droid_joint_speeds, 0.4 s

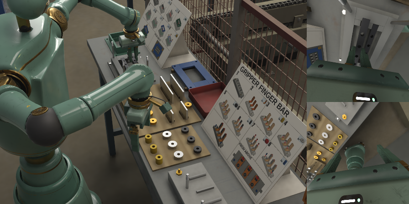R joints 121 49 -105 104 -109 109 -152, 471 -245 220, 0 0 -100, -17 -98 1, 110. L joints 44 92 -50 120 111 -91 -10, 350 444 68, 1 0 -100, -91 -41 -1, 16. Torso joints 330. Base. Camera 607 -1144 1041, -8 79 -61, 100 9 -2

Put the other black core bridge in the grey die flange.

[0.00, 0.00, 0.00, 0.00, 0.00, 0.00, 0.00, 0.00, -0.03, 0.02, -0.04, -0.02, -0.04, 0.09, -0.07, 1.00, 0.000, 0.000, 0.000, 0.000]
